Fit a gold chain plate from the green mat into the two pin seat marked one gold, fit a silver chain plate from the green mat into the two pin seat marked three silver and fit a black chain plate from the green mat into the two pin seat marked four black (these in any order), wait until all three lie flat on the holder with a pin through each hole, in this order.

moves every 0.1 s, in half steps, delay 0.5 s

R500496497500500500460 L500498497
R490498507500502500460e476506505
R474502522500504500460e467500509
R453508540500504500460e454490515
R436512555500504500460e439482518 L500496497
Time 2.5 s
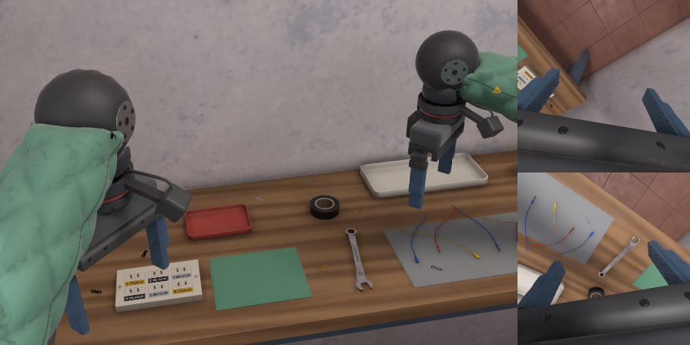C532 R563641461500600500442500418110e678636450 L457617378500600500442500418110e440614264

R428516561501506502465e434474519
R426520565501506502500e429470518
R428520564503506500500e422482516
R428522564503506500500e414502512
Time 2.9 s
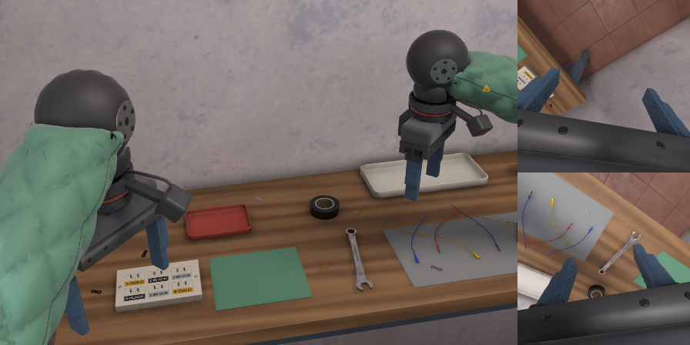C532 R556643467500600499440500420045e673634452 L457617378500600500442500418110e440614264

R426528565501504502500e413500510
R428530564501504502500e412492508
R429530563503506500500
R428532561503506500500 L502496496
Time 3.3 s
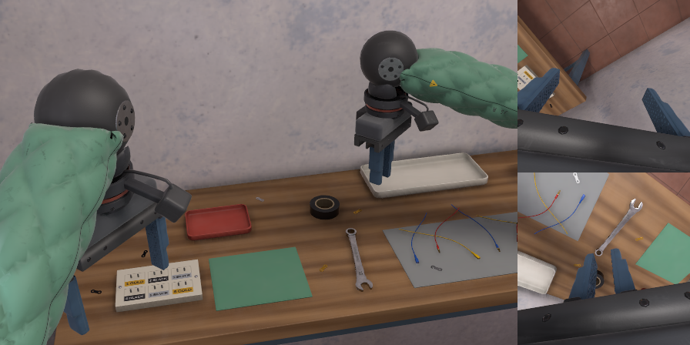C532 R540647482501600499437500423020e660628455 L456617378500600500442500418110e440614264

R430536560501504502500
R431540561501504502500
R433542560503506500500
R435544556503506500500
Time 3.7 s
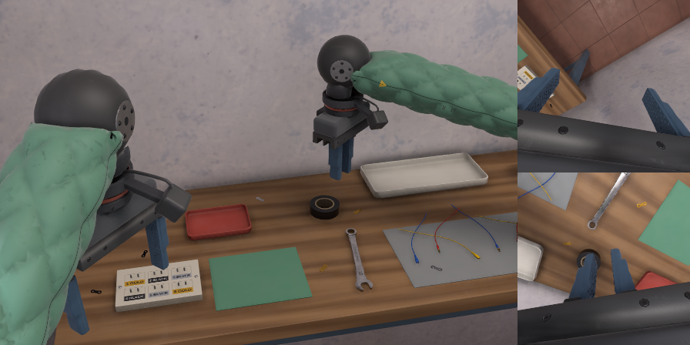C532 R526654495501600499434500425020e643627457 L456617378500600500442500418110e440614264

R433548555503506500500
R436554555
R446554548501504502500
R453554540501506502500
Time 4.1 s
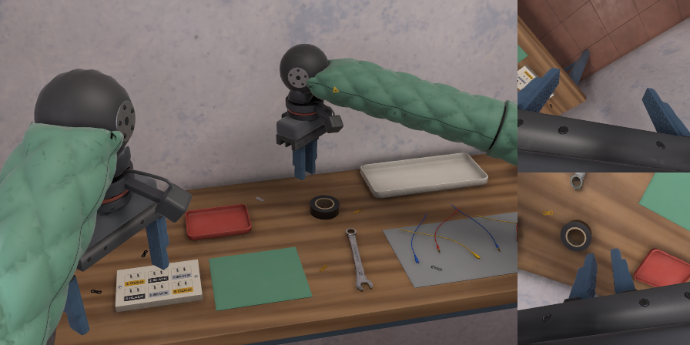C532 R509664510501600499431500428020e625629456 L457617378500600500442500418110e440614264

R464544529504506502500
R476534518503504500500
R490520507
hold
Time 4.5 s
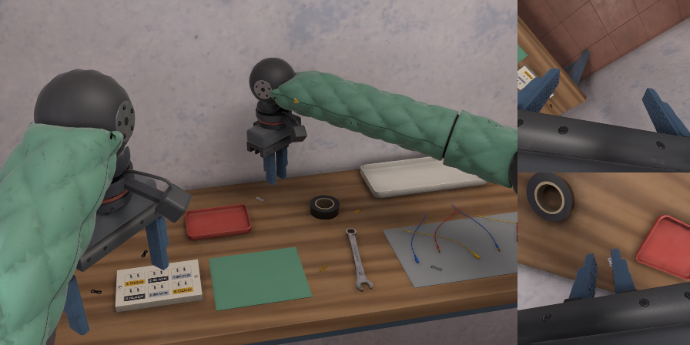C532 R496676521501600498428499430020e604630452 L456617378500600500442500418110e440614264

R500498497
hold
hold
R500502497
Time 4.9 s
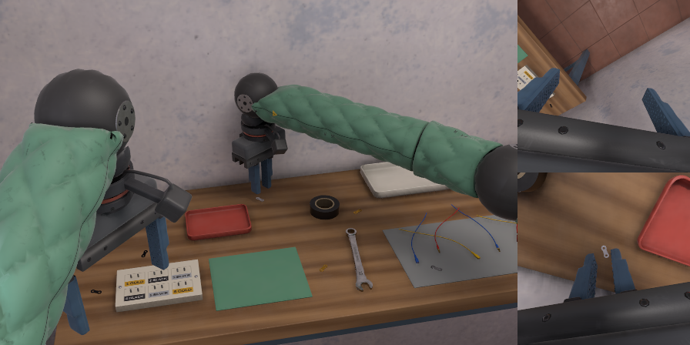C532 R492683525501600499427500432020e593630448 L457617378500600500442500418110e440614264

R500510497501500502500
R500516497
R503514498
R502512496
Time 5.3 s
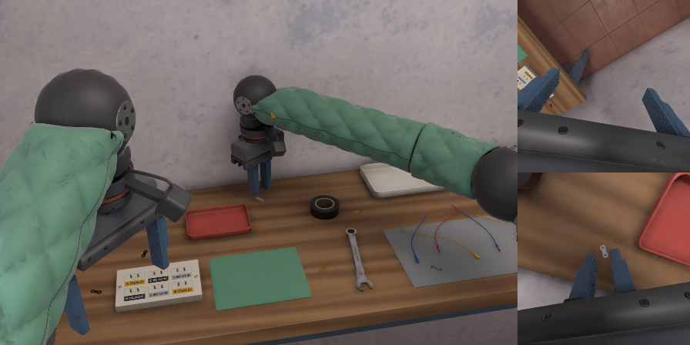C532 R492683526500600500427500432020e593631448 L457617378500600500442500418110e440614264

R500508497
R499504496
R502502496
hold
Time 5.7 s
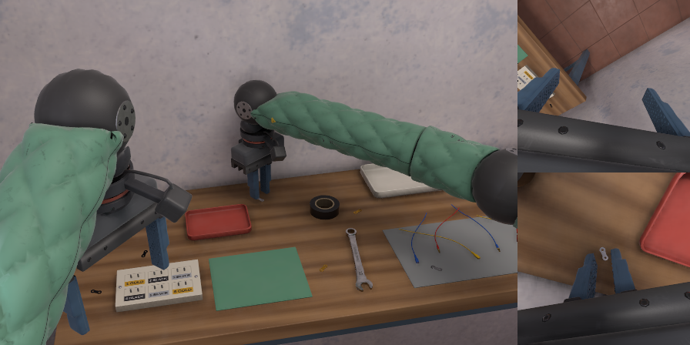C532 R492686526500600500427500432020e593632448 L457617378500600500442500418110e440614264

hold
hold
R499496496
R499498496
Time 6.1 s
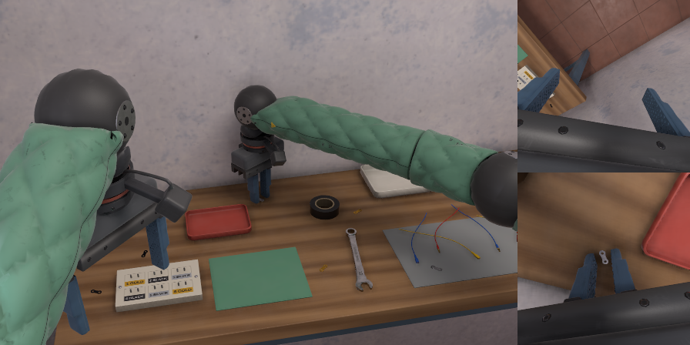C532 R492689526500600500427500432020e593633448 L457617378500600500442500418110e440614264

R502498496
hold
hold
hold
R502498496501500502492
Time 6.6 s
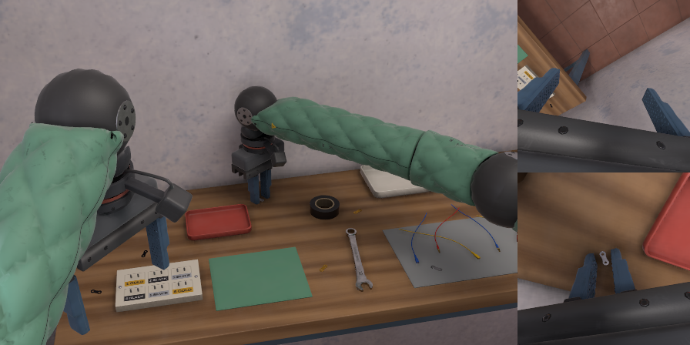C532 R491689526500600500427500432020e593633448 L457617378500600500442500418110e440614264

hold
R502498496500500500500
hold
R499498496500500500496
hold
R502498496
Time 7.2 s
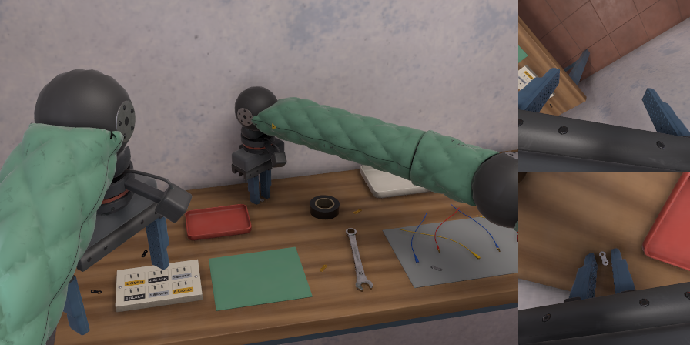C532 R492689526499600501427500432012e594633448 L457617378500600500442500418110e440614264

hold
hold
hold
hold
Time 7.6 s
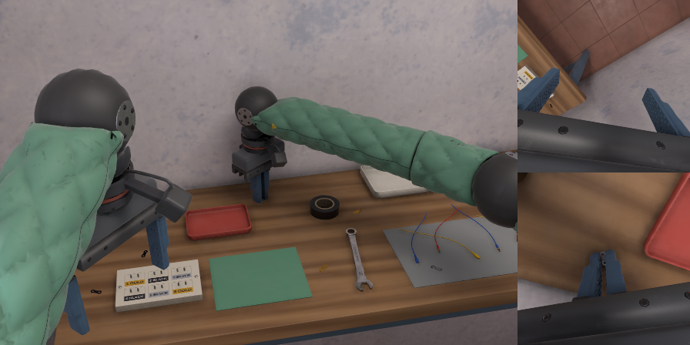C532 R491689526500600500427500432008e593633448 L457617378500600500442500418110e440614264

hold
R502488496
R501478494500502500500
R496470488500516500500
R490468480500530500500
R486472471500534500500
R483476463500536500500
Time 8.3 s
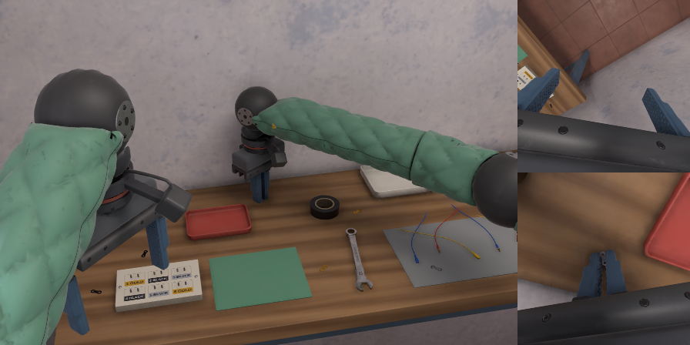C532 R492688526500600500427500432008e594633448 L456617378500600500442500418110e440614264

R480482460500538500500 L500498497
R477484460500538500500
R477486460500536500500
R478488457500536500500
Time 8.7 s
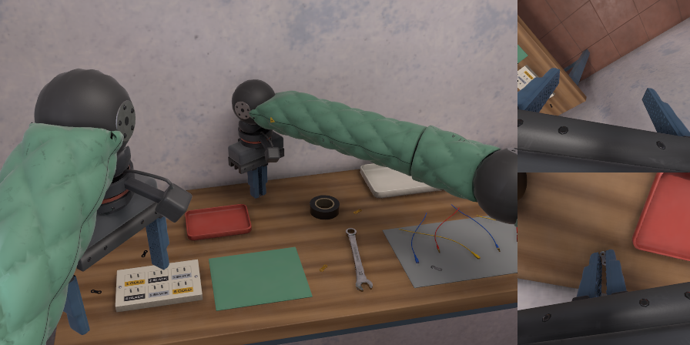C532 R489683522500600500414500449008e594632448 L457617378500600500442500418110e440614264

R478490457500536500500
R478490457500536500500
R478490457498536501500
R478492457498536501500e465518483
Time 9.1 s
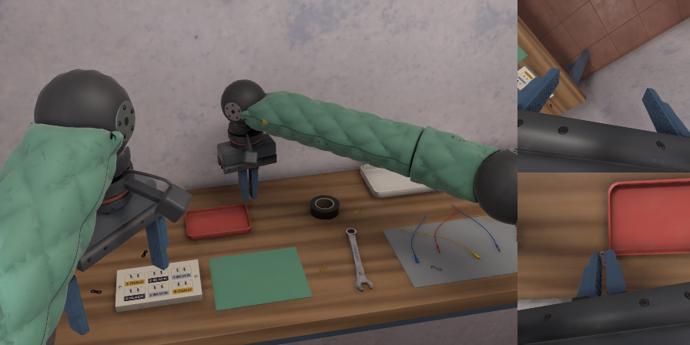C532 R484680513500600501403500475008e594632448 L456617378500600500442500418110e440614264

R479492458500536500500
R476494458500536500500
R477494460500538500500
R479494458500536500500
